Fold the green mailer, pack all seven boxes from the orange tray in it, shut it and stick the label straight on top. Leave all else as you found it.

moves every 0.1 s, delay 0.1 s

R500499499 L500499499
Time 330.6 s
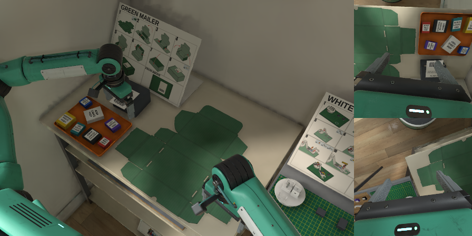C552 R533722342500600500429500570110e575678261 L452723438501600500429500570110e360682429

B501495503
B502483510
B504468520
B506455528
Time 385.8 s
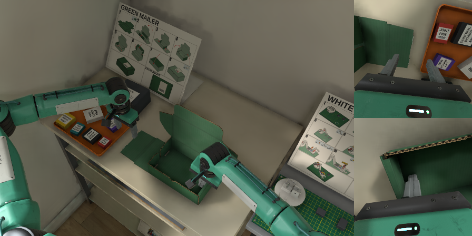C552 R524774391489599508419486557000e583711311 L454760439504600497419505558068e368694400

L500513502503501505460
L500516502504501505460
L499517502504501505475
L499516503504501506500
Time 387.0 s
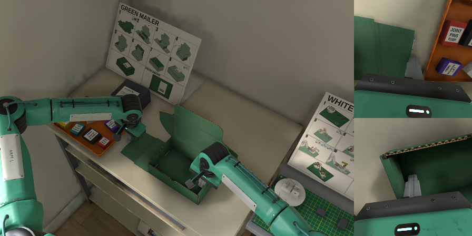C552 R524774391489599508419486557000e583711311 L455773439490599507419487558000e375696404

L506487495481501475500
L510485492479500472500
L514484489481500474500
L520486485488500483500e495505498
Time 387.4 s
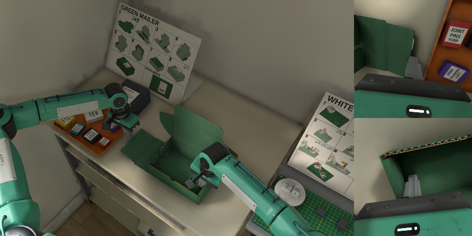C552 R524774391489599508419487557000e583711311 L456767438523596483422529556000e365701399

L525488481495501492500e504499502
L528490479499501499500e511494505
L526492480502501503500
L524486483504501506500
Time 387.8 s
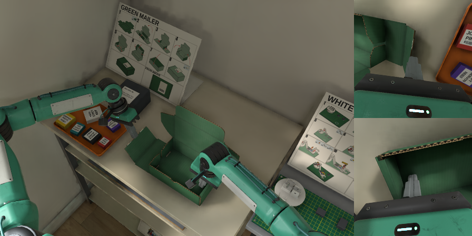C552 R524774391489599508419486557000e583711311 L465761432531592477425539554000e368699401

L521475485505500506500
L524476483505500506500
L525481482504500505500
L517490487502500503500
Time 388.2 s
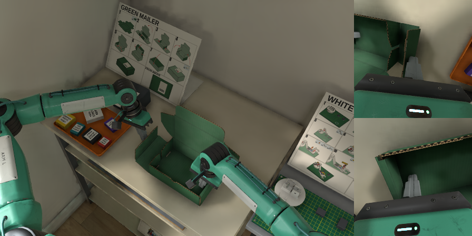C552 R524774391489599508419486557000e583711311 L474753425523596484422528557000e376693403

L507496495501500501500
hold
hold
hold
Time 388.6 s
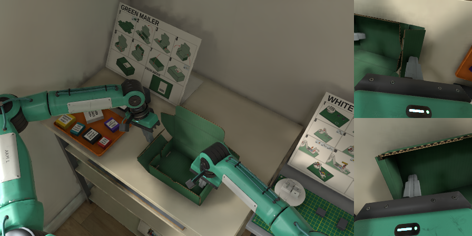C552 R524774391489599508419486557000e583711311 L477751423521597486422525557000e377693404

R499513500 L514501490
R499514500 L526502481e520494506
R499516500 L527503480
R499517499 L521501484
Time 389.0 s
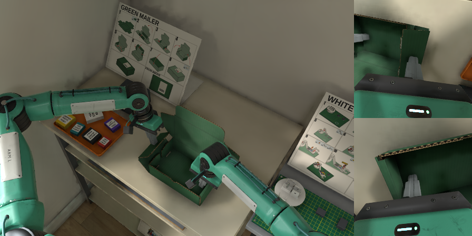C552 R524774391489599508419486557000e583711311 L484752419521597486422525557000e383691406

R499518500 L518501486
R499519500 L518501487
R499520500 L517503488
L515507489
